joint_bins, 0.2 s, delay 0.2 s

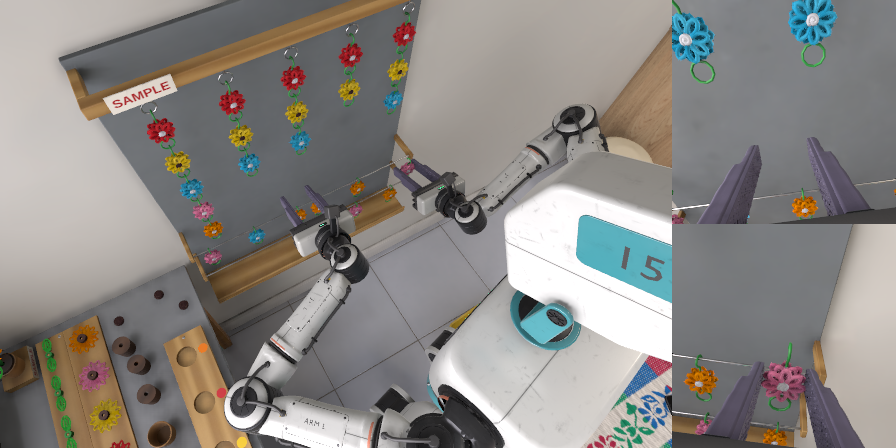R joints 83 53 -120 131 -5 -89 -65, 521 -266 210, 90 -22 -38, -24 -97 0, 45. L joints 69 34 -77 118 11 -72 -107, 600 48 317, 90 -23 -37, -25 -97 0, 52. Torso joints 321. Base. Camera 144 354 1190, 34 -33 -88, -69 -73 0

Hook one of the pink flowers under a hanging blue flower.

140 128 141 136 149 122 117 86 112 139 124 117 108 152 137 104 128 128 128 128
